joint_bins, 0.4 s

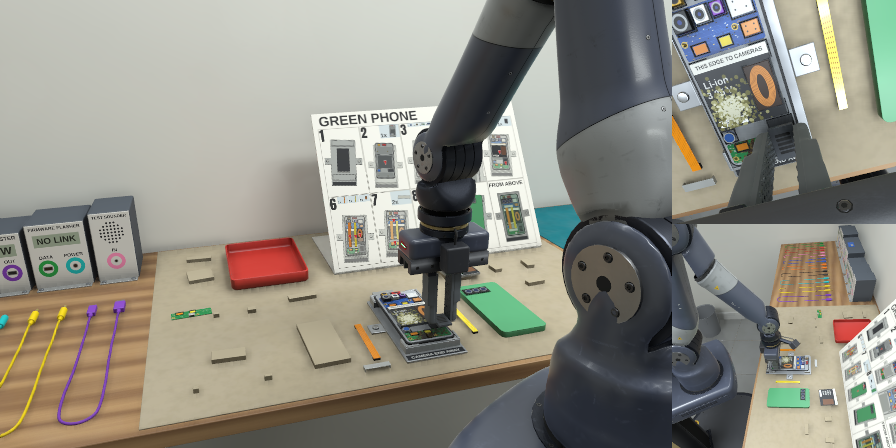R joints 15 25 122 0 33 12, 335 -73 45, 0 0 -100, -46 -89 0, 19. Torso joints 469. Base. Camera -87 488 427, 71 -62 -34, -67 -74 -3

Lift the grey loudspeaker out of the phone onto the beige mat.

162 124 146 128 114 94 0 128 128 128 128
